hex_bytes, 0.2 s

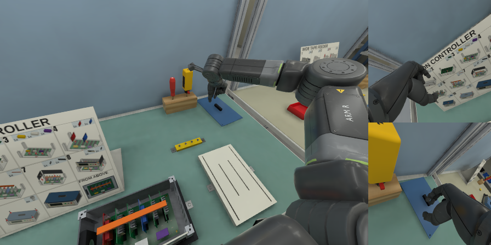R 153 388 579, 0 100 1, 52 -1 85, 28, tips 15 26 124, 23 68 126, 6 69 125, -10 41 66, -21 40 59. L -506 230 93, 0 100 0, 40 0 -92, 30, tips 15 -15 124, 15 -78 126, 6 -44 74, -10 -40 66, -22 -38 59. Base. Camera 502, 2 70 71, 100 -2 0

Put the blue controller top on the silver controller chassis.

7619B586A804802B1CB5A800800800800800800800800800800800800800800800800800800800800800AEF800800800800800800800800800800800800800800800800800800
